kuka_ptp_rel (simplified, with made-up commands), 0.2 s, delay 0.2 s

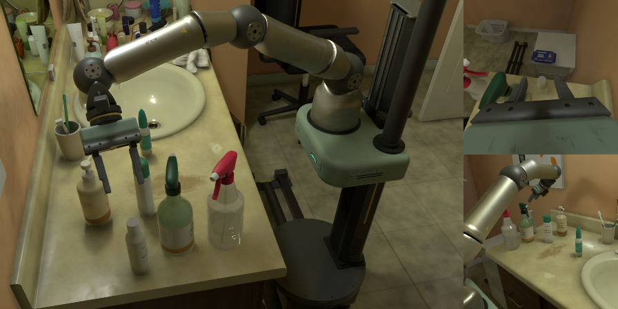R joints -13 54 11 47 -141 -77 -92, 663 361 239, -16 71 -68, 97 22 0, 55. Torso joints 537. Camera 604 1031 846, -18 -75 -64, -98 21 2

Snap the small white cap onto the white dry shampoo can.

; hold
